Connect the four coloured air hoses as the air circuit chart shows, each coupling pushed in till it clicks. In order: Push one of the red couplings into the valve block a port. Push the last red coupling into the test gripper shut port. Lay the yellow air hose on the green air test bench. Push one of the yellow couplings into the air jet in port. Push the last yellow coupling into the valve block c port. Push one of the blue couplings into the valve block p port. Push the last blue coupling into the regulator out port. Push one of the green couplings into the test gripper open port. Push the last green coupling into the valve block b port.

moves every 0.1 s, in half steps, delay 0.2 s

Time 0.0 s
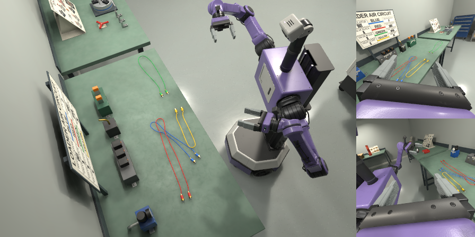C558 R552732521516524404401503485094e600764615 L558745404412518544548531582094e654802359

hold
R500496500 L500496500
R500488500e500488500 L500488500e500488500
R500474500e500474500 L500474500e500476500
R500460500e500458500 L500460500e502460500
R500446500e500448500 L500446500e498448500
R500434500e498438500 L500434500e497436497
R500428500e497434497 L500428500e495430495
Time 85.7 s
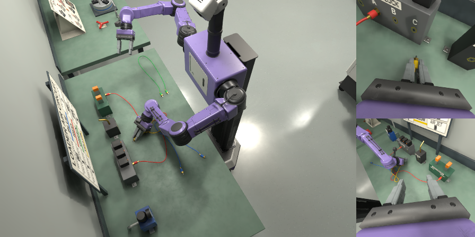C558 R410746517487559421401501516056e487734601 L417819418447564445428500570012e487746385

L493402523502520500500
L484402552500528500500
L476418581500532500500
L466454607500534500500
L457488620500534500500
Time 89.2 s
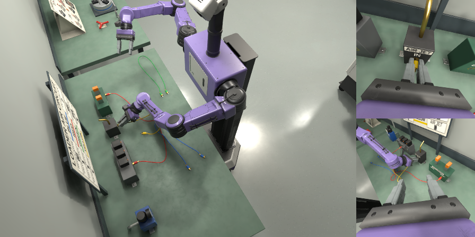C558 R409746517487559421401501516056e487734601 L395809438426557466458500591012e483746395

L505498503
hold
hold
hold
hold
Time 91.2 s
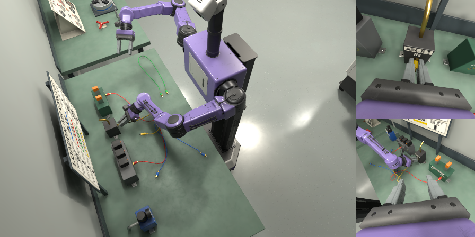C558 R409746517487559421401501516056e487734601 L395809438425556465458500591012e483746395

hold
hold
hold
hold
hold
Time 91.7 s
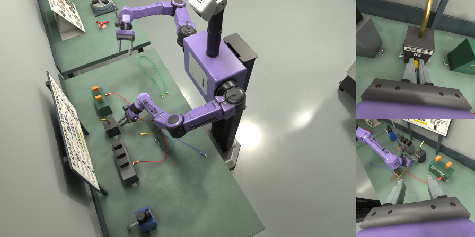C558 R409746517487559421401501516056e487734601 L395809438425556465458500591012e483746395

hold
hold
hold
hold
hold
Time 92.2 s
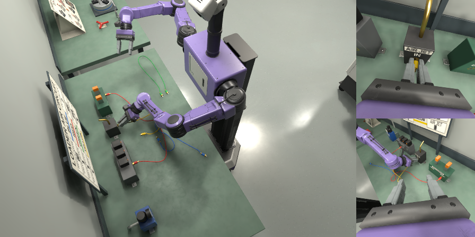C558 R409746517487559421401501516056e487734601 L395809438425556465458500591012e483746395

hold
hold
hold
hold
hold
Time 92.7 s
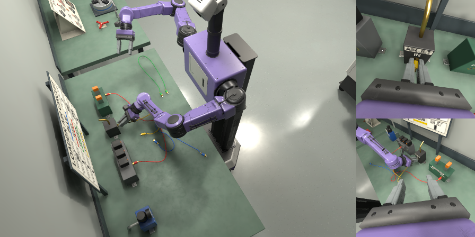C558 R409746517487559421401501516056e487734601 L395809438425556465458500591012e483746395

hold
hold
hold
hold
hold
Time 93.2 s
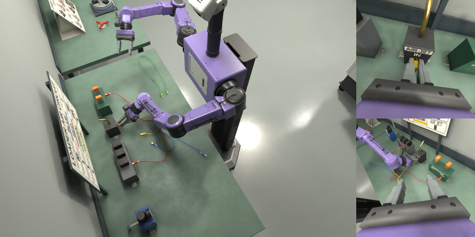C558 R409746517487559421401501516056e487734601 L395809438425556465458500591012e483746395

hold
hold
hold
hold
hold
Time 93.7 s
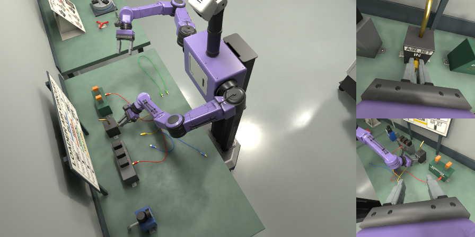C558 R409746517487559421401501516056e487734601 L395809438425556465458500591012e483746395

hold
hold
hold
hold
L502498500
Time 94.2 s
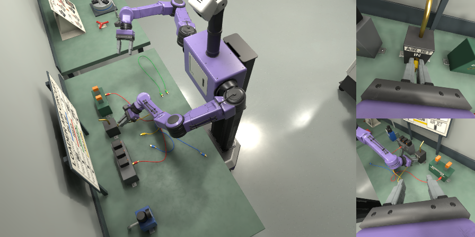C558 R409746517487559421401501516056e487734601 L395809438425556465458500591012e483746395

L497498497500500500515
L495498497500500500514
hold
hold
L500498500
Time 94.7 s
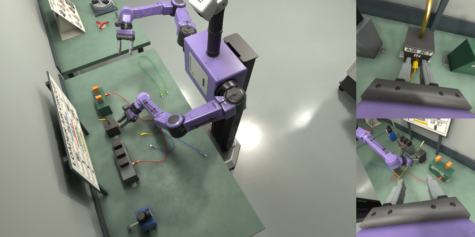C558 R410746517487559421401501516056e487734601 L394809438425556465458500591026e483746395

L507484504
L519464506
L535440508500502500500e502466474
L554426506500504498505
L582430500501510496500
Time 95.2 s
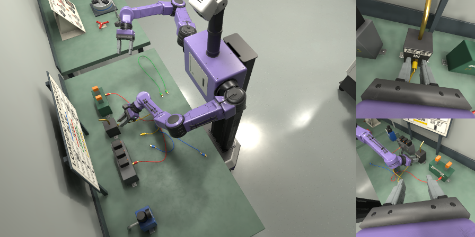C558 R409746517487559421401501516056e487734601 L395806439425556466458500591026e483745395

L605442490501516494505
L623464482502522492500
L631484474502524492505
L636500471502526490500
L636510469502526490504
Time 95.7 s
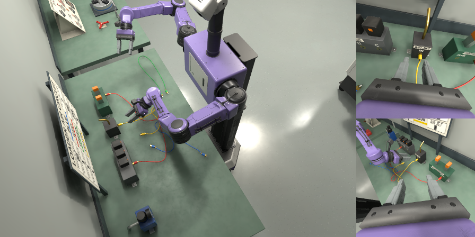C558 R409746517487559421401501516056e487734601 L412795438424559473467500594042e487735383

L636514469502526490500
L634522470502524490504
L619538473502524490500
L595552476502522492500
L557562484502518492500
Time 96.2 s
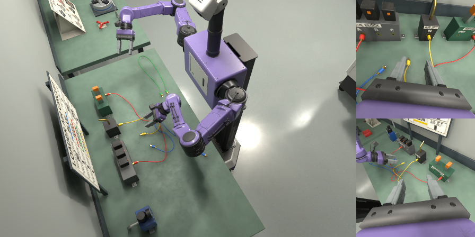C558 R409746517487559421401501516056e487734601 L438797432424563487484500599050e499732365

L525558491501514494500
L503542497
L498522500500504498505
hold
L502502500500502500497
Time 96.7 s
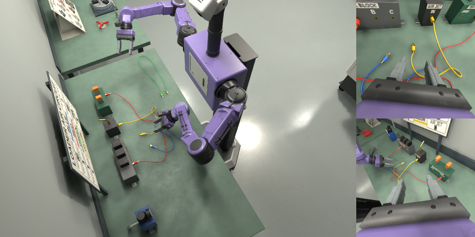C558 R409746517487559421401501516056e487734601 L447807430425566496495500600051e508736358

hold
hold
hold
hold
L480502496500494500496
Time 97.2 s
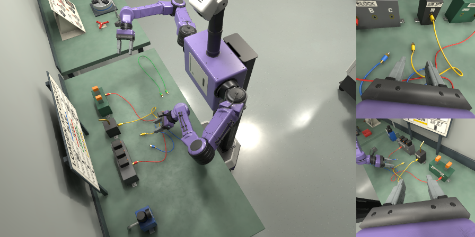C558 R410746517487559421401501516056e487734601 L447808430425567497496500600052e508736358

L459506491500488500488
L432514485500480500500
L414520483500476500500
L414534483500478500500
L423546485500482500500
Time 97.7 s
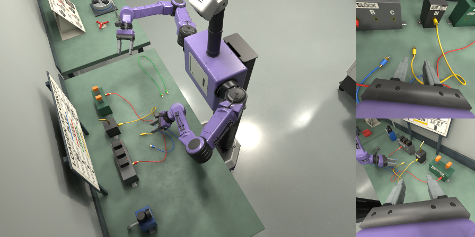C558 R410746517487559421401501516056e487734601 L441809428426567492489500599040e506737360

L449548489
L469542493500494500503
L486528497
L496520499
hold
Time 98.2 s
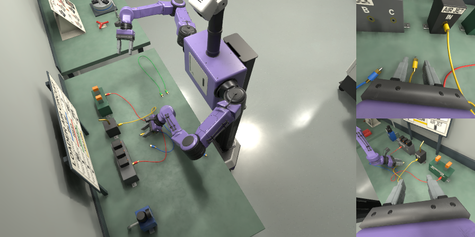C558 R409746517487559421401501517056e487734601 L429817426427567484479500598040e500742366

L500506500500500500503
L500502500500500500495
L500500500500500500460
L500500500500500500462
hold
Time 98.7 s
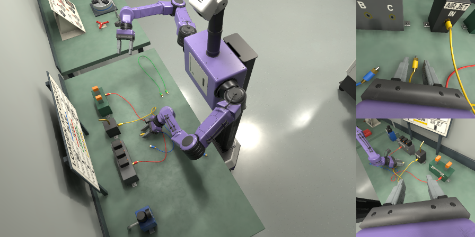C558 R409746517487559421401501516056e487734601 L428819426427567484479500598024e500744367

hold
hold
hold
hold
hold
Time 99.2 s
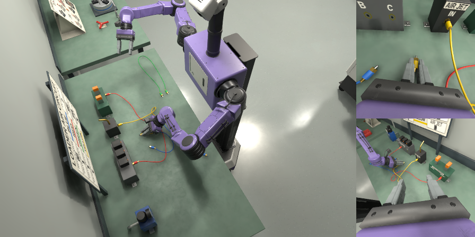C558 R409746517487559421401501516056e487734601 L428819426427567484479500598013e500744367

L500474498
L501448496500498500500
L498412489500492500500
L497394477500484500500
L490406444500478500500
